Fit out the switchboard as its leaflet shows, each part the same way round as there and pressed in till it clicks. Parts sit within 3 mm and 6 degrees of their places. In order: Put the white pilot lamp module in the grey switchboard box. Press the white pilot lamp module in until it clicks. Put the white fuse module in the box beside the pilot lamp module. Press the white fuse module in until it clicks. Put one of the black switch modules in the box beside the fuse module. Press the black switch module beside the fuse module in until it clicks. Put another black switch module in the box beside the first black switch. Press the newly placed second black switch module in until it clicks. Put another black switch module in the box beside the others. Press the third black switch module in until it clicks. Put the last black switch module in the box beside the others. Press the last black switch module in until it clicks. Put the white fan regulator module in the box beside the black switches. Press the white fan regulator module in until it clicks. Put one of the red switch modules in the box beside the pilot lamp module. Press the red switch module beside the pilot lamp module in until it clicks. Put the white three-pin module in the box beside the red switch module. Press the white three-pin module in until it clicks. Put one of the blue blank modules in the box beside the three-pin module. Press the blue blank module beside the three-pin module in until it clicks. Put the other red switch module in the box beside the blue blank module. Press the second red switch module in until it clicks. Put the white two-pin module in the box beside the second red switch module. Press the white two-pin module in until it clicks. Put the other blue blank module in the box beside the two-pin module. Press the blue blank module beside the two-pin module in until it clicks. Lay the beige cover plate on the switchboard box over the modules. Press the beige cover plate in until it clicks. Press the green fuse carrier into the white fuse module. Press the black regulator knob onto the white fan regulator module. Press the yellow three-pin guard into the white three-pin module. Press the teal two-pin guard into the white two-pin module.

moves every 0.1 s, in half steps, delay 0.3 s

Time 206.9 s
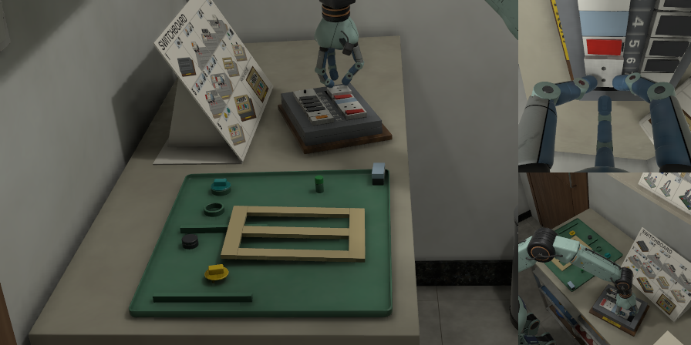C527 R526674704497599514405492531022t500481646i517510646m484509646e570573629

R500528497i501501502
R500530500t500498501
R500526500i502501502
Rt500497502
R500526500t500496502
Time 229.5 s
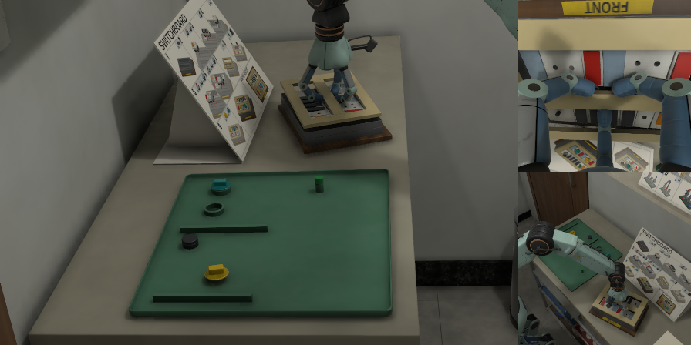C527 R522679689498599511466509406028t500479633i518509631m478513633e567570623

hold
R500494500
R500490500
R501490498507500501500
R503492497513500503500
R503494497m504494497
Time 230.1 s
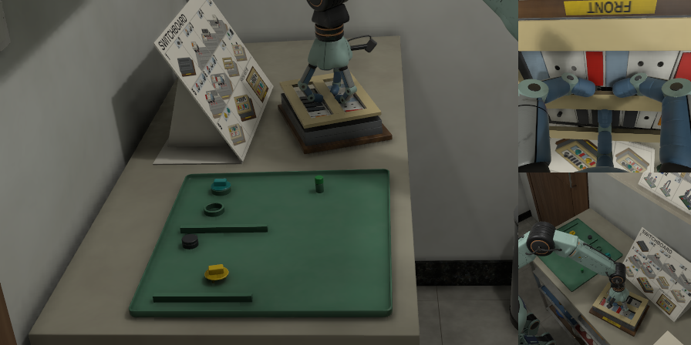C527 R521679689498599511466510406028t500479632i518509631m478513632e567571624

hold
hold
hold
R498502499497500503500
R498506499496498505500
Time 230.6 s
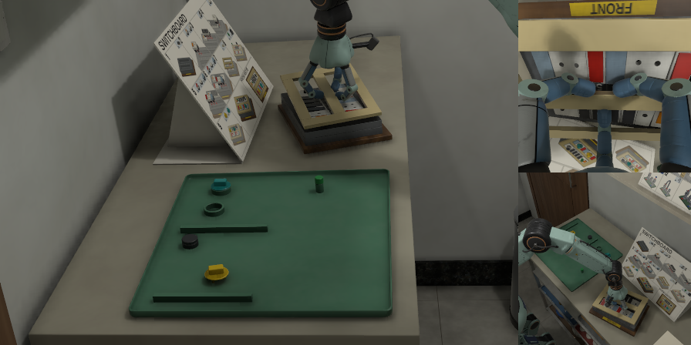C527 R522677689496599517466515407028t500480632i518509631m477513632e568568621

R501508498i498500500m506497498
R501508498
R500506500
R499506502
R499504504
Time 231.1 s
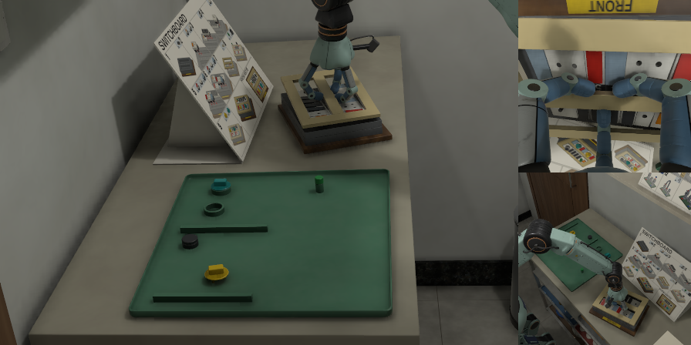C527 R522679689494599515467512406028t500479632i517509631m477512632e568568622

R498502506
hold
hold
R500496503
R502492501
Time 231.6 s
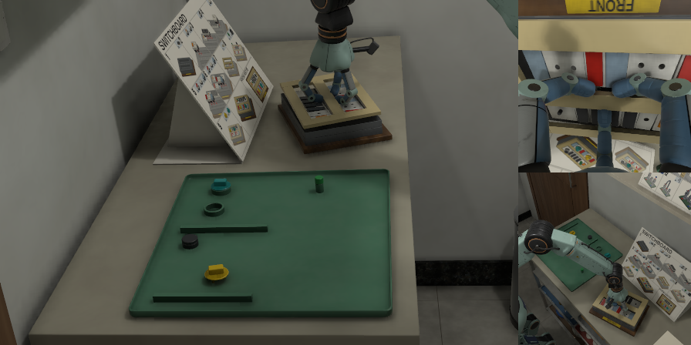C527 R521680690494599515467512406028t500480632i517508631m478513633e567569622

R501490498506498505500
R503492497511496509500i497500499
R501494498509498508500
hold
hold
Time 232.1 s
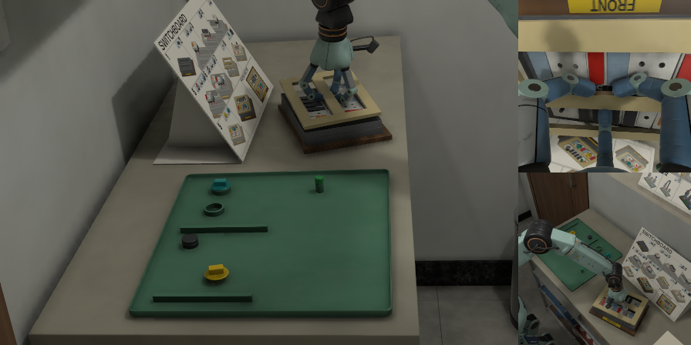C527 R521679690493598516467513406028t500480632i517509631m478514633e568568621

hold
R501502498496500499500
R500504497491500498500
R500506500
R500506500
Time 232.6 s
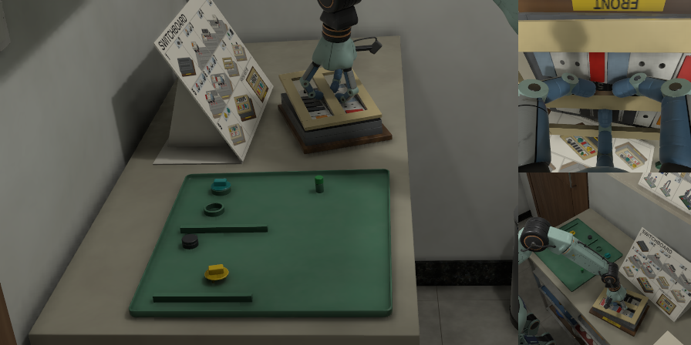C527 R521678689489597520468515407028t500480632i517509631m478514633e569566620

R500504500
R500504503
R500502506
R500500506
hold
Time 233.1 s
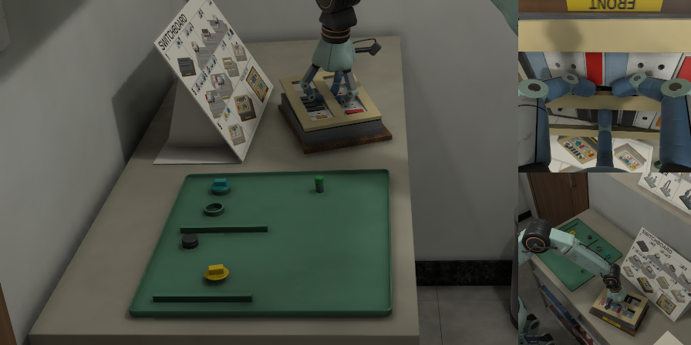C527 R521679689490598517468513406028t500480632i517508631m478513633e569567621

hold
Rt500501500m504496498
Rt500500499i499500500m501498500
Rt500499500i501501500m499500500
Rt500496500i503502500m497502500
Rt500494500i505503500m496502499
R499500502t500488500i510507501m492504503
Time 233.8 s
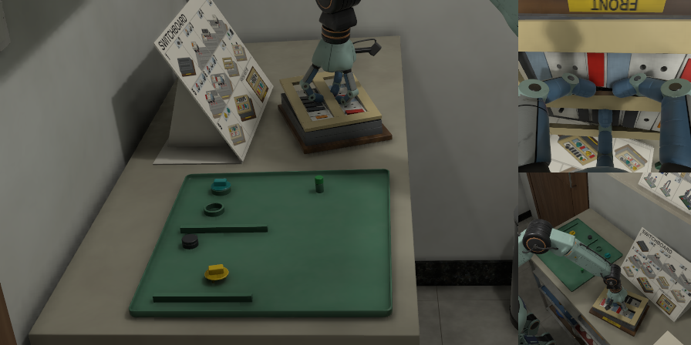C527 R522680690490598516468513406028t500480632i517509631m478514633e568568622

Rt500491501i508506501m495502501
R500500500498500499500t500494500i507505501m499500499
R500500500i506504502
R496494499495500503500
R491486498491500508500i504503502
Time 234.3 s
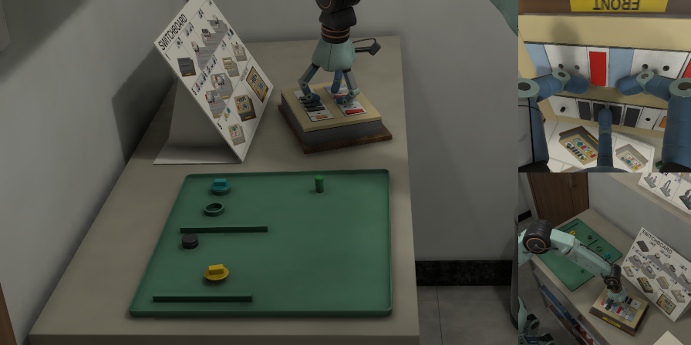C527 R521679690490598517468513406045t500469632i524513631m471518635e568568622

R487484497486498509500i501501501
R481490494482498511500i499499500
R480496493478498513500
R483498495481496513500
R489500498488498508500i499499500
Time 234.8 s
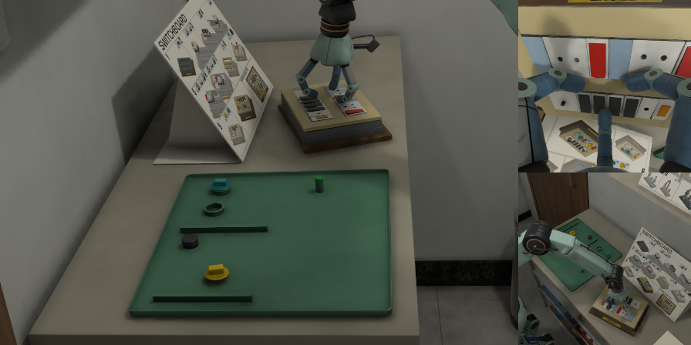C527 R520677689486599510468505405050t500468632i530517633m472516633e569568623

hold
R500500500499500502500
hold
hold
hold
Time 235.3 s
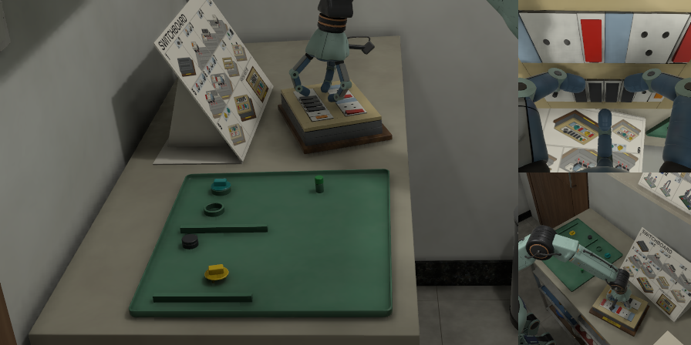C527 R515676688479598496470490405049t500468632i528516633m472516633e569571627

hold
R500512500
R502522501501500498500
R502524501
R500518500
R500518500
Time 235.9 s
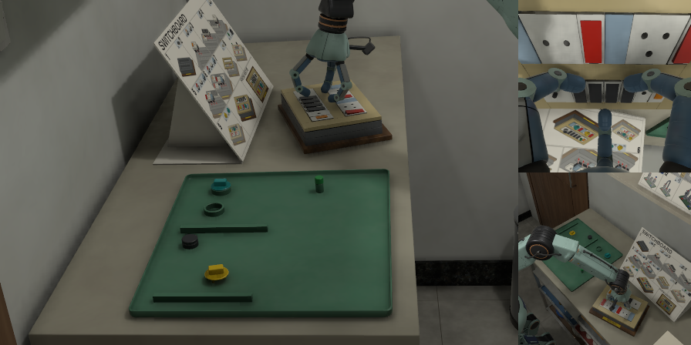C527 R516677688478598496470489405048t500468632i528516633m472516633e569572627

R500524500t500500501i501500501
R498528499i501500502
R498530499t500499503
R498530499i502499504
Rt500498504
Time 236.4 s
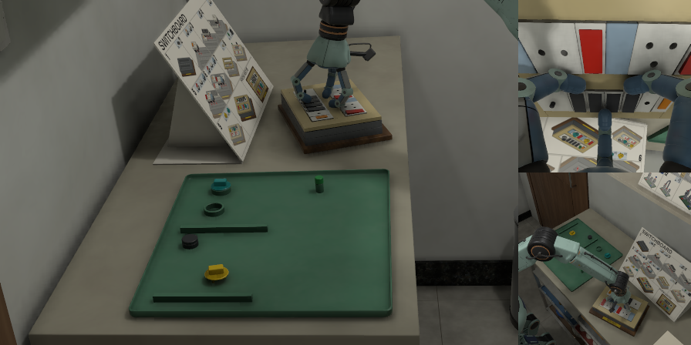C527 R516681688479598497470491405047t500469631i527517630m472516633e569573628

Ri503498505
Rt500498505
R498524499t500495508i507500511m497502505
R498494499t500491511i509500512
R497462497t500490510i512501513m495502506
